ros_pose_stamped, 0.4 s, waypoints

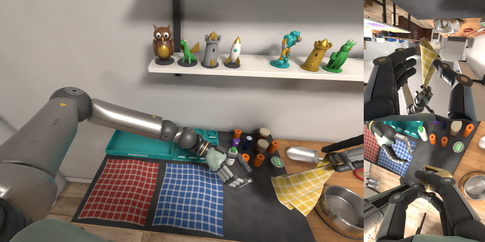R 438 -254 337, 18 38 -91, 61 -76 -20, 0, tips 0 -1 143, 23 -8 143, 0 12 150, -23 -6 143. L 442 -98 156, -19 -94 -28, 98 -19 -1, 31, tips 0 25 145, 23 -23 147, 0 -23 146, -23 -23 146. Base. Camera 133 24 651, 69 22 -69, 31 -95 0
right_pose: {position: {x: 0.4377, y: -0.2542, z: 0.3365}, orientation: {x: -0.928, y: -0.306, z: -0.146, w: 0.156}}
right_gripper: {position: 0.0000}
right_thumb: {thumb_x: 0.0000, thumb_y: -0.0014, thumb_z: 0.1432}
right_index: {index_x: 0.0230, index_y: -0.0077, index_z: 0.1426}
right_middle: {middle_x: 0.0000, middle_y: 0.0121, middle_z: 0.1498}
right_ring: {ring_x: -0.0230, ring_y: -0.0058, ring_z: 0.1427}
left_pose: {position: {x: 0.4421, y: -0.0982, z: 0.1558}, orientation: {x: 0.614, y: 0.513, z: -0.467, w: 0.377}}
left_gripper: {position: 0.0308}
left_thumb: {thumb_x: 0.0000, thumb_y: 0.0252, thumb_z: 0.1450}
left_index: {index_x: 0.0230, index_y: -0.0235, index_z: 0.1466}
left_middle: {middle_x: 0.0000, middle_y: -0.0233, middle_z: 0.1463}
left_ring: {ring_x: -0.0230, ring_y: -0.0234, ring_z: 0.1465}
base: {forward: 0.0000, left: 0.0000, turn_left: 0.000}

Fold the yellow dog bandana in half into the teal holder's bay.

right_pose: {position: {x: 0.4274, y: -0.2541, z: 0.3412}, orientation: {x: -0.914, y: -0.345, z: -0.144, w: 0.155}}
right_gripper: {position: 0.0002}
right_thumb: {thumb_x: 0.0000, thumb_y: 0.0107, thumb_z: 0.1364}
right_index: {index_x: 0.0230, index_y: -0.0084, index_z: 0.1427}
right_middle: {middle_x: 0.0000, middle_y: -0.0062, middle_z: 0.1425}
right_ring: {ring_x: -0.0230, ring_y: -0.0053, ring_z: 0.1432}
left_pose: {position: {x: 0.4538, y: -0.0938, z: 0.1666}, orientation: {x: 0.652, y: 0.459, z: -0.498, w: 0.340}}
left_thumb: {thumb_x: 0.0000, thumb_y: 0.0256, thumb_z: 0.1448}
left_index: {index_x: 0.0230, index_y: -0.0238, index_z: 0.1467}
left_middle: {middle_x: 0.0000, middle_y: -0.0240, middle_z: 0.1467}
left_ring: {ring_x: -0.0230, ring_y: -0.0237, ring_z: 0.1466}
